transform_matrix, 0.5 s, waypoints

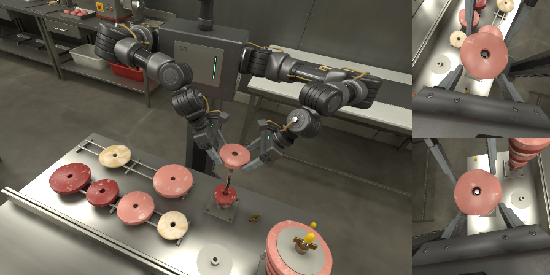R 490 209 307, -4 56 -83, 100 7 -1, 77. L 482 301 306, 5 -56 -83, -100 -9 0, 80. Base. Camera 1033 274 841, -73 -16 -66, -29 95 9
right matrix: -0.054 0.998 -0.044 0.490 0.824 0.069 0.563 0.209 0.565 -0.006 -0.825 0.307; gripper: 0.077
left matrix: 0.071 -0.996 0.048 0.482 -0.823 -0.086 -0.562 0.301 0.564 0.000 -0.826 0.306; gripper: 0.080
base: 0.000 0.000 0.000

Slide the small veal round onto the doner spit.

right matrix: -0.064 0.997 -0.045 0.488 0.817 0.078 0.572 0.214 0.574 0.000 -0.819 0.166; gripper: 0.075
left matrix: 0.060 -0.997 0.047 0.483 -0.817 -0.076 -0.572 0.297 0.574 -0.004 -0.819 0.164; gripper: 0.079
